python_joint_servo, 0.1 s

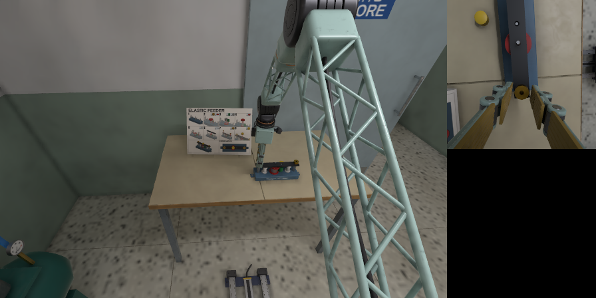R joints 3 52 93 0 35 -81, 874 -45 918, 0 0 -100, -98 21 0, 37. Torso joints 229. Camera 65 205 1670, 78 -5 -63, -6 -100 0
arm.servo_j([0.053, 0.916, 1.622, -0.003, 0.607, -1.409])
arm.gripper.move(0.037)
torso.move(0.229)

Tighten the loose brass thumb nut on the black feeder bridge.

arm.servo_j([0.052, 0.915, 1.625, -0.005, 0.604, -1.773])
